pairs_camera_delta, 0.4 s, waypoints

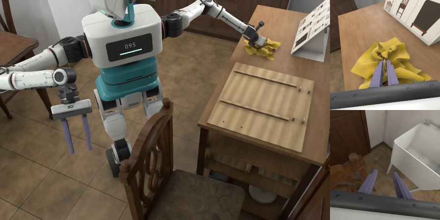R -298 136 1045, 19 98 10, -97 20 -15, 52. L 609 -412 1874, 53 10 84, 70 50 -50, 12. Base. Camera 1880, -3 -69 -73

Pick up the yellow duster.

L: position x=-1 y=+1 z=-1 rotation rx=+0.0 ry=-0.1 rz=+0.1 grip=-6 | base forward=+0 left=+0 turn_left=+0.0
